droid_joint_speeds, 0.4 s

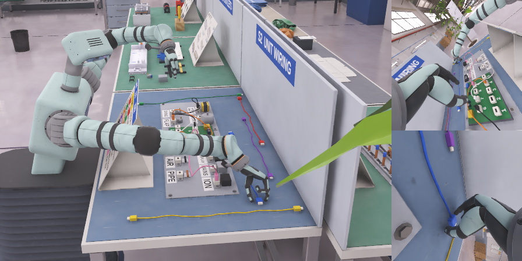R joints 101 57 -97 65 72 -68 58, 743 -368 812, 0 -56 -83, 100 0 0, 20, tips 13 16 104, 13 62 105, 5 36 62. L joints 136 99 -99 107 -54 69 120, 491 230 1056, 5 -21 -98, -35 91 -21, 20, tips 13 -17 105, 13 -62 105, 5 -37 63. Torso joints 123. Base. Camera 439 -1647 1660, 7 91 -42, 100 -8 -2

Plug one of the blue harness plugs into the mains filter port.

[-0.01, -0.01, 0.00, -0.03, 0.00, 0.02, -0.02, 0.89, 0.002, 0.025, -0.003, 0.002, -0.026, -0.003, 0.000, 0.000, -0.006, 0.00, -0.01, 0.00, -0.01, 0.00, 0.00, 0.00, 0.75, 0.000, 0.000, 0.000, 0.000, 0.000, 0.000, 0.000, 0.000, 0.000, 0.000, 0.000, 0.000, 0.000]
